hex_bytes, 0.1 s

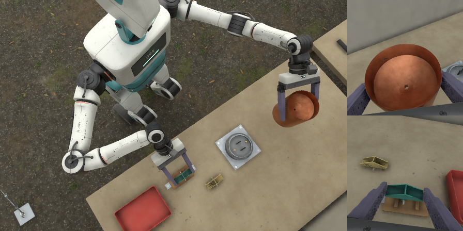R 43 1020 -8, 42 69 -59, -82 0 -57, 80. L 481 878 227, 20 62 -76, -97 0 -25, 115. Base. Camera 1927, 0 97 24, 100 0 0

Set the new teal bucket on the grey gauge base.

8797137B67FB8147F2670800800800800800800340800800800
